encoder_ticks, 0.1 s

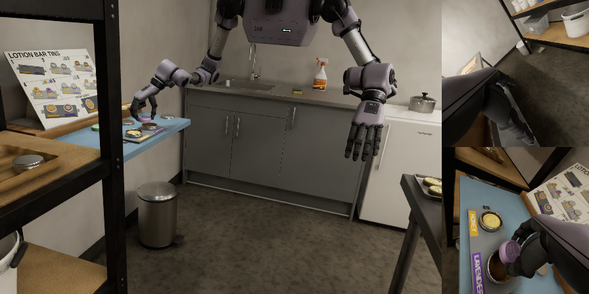R joints -17 22 115 -5 -69 47, 386 -416 62, 1 0 -100, 83 -55 1, 47, tips 14 14 124, 23 77 125, 5 76 125, -12 42 56, -28 40 52. L joints -3 39 113 31 -69 15, 473 425 138, 0 0 -100, -100 0 0, 96, tips 15 12 123, 26 -105 124, 5 -106 125, -16 -106 122, -40 -102 103. Torso joints 694. Base. Camera 1428 492 424, -84 -43 -33, -48 88 7
1853,2303,3358,1995,1262,2578,47,14,14,124,23,77,125,5,76,125,-12,42,56,-28,40,52,2013,2489,3336,2399,1262,2222,96,15,12,123,26,-105,124,5,-106,125,-16,-106,122,-40,-102,103,694,0,0,2048

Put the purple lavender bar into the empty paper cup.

1830,2280,3383,1967,1248,2584,32,15,27,122,22,69,124,5,70,124,-12,42,56,-27,40,51,2013,2488,3336,2398,1262,2222,96,15,12,123,26,-105,124,5,-106,125,-16,-106,122,-40,-102,103,694,0,0,2048
